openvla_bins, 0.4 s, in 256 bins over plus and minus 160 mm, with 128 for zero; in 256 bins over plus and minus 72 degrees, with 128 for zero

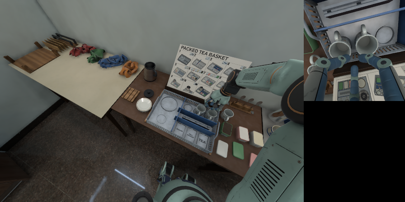R 391 32 673, -2 52 85, -33 -81 49, 22, tips 0 -19 146, 16 10 147, -16 10 147. Base. Head 28 58. Camera 698, 0 -53 -85

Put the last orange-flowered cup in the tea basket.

168 136 123 126 165 186 39 128 128 128 128 128 128 128 128 128 128 128 128 128 128
